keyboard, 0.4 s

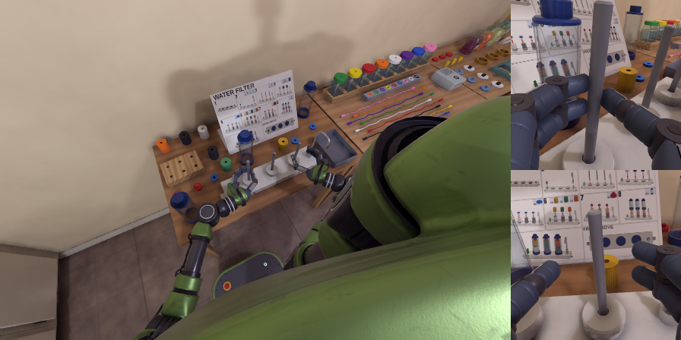R 197 678 473, -45 10 89, 89 -1 45, 61, tips 0 -40 146, 12 38 146, -12 38 146. L -29 691 396, 31 7 95, 95 2 -31, 7, tips 0 11 145, 12 -12 146, -12 -13 146. Base. Camera 830, 0 86 50, 100 0 0

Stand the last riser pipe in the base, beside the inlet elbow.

L> f6 x7 thumb 0 -8 -5 index 0 6 -3 middle 0 6 -3
